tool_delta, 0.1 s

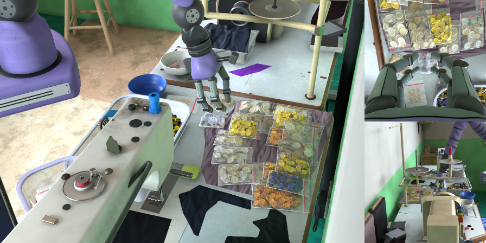R 60 715 1016, 27 96 -11, -36 0 -93, 24, tips 18 -20 147, 18 19 146, -18 19 147, -18 -19 147. Camera 1532, -3 60 80, 100 5 0

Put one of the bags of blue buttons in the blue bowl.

R500506500500500501501t500500500i500500500m500501500r500500500
